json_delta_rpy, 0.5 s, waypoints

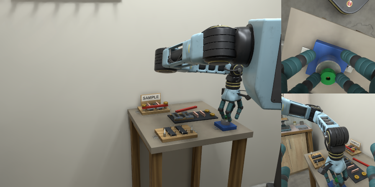R 337 -81 317, 7 100 -7, 100 -7 0, 112, tips 19 -66 131, 19 66 131, -19 66 131, -19 -66 131. L 380 110 61, 0 0 -100, -68 73 0, 33, tips 19 24 131, 19 -24 131, -19 -18 131, -19 18 131. Base. Camera -623 359 468, 94 15 -29, 15 -99 -2

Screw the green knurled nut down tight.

{"right": {"position": {"x": 0.4, "y": 0.4, "z": -0.1}}, "left": {"position": {"x": 10.0, "y": -4.4, "z": -0.1}, "rotation": {"roll": 0.1, "pitch": -0.3, "yaw": 32.4}, "grip": 0.33, "thumb": {"thumb_x": 0.0, "thumb_y": 2.5, "thumb_z": 0.0}, "index": {"index_x": 0.0, "index_y": -2.5, "index_z": 0.0}, "middle": {"middle_x": 0.0, "middle_y": -4.5, "middle_z": 0.2}, "ring": {"ring_x": 0.0, "ring_y": 3.1, "ring_z": 0.2}}, "base": {"forward": 0.0, "left": -0.1, "turn_left": 0.0}}
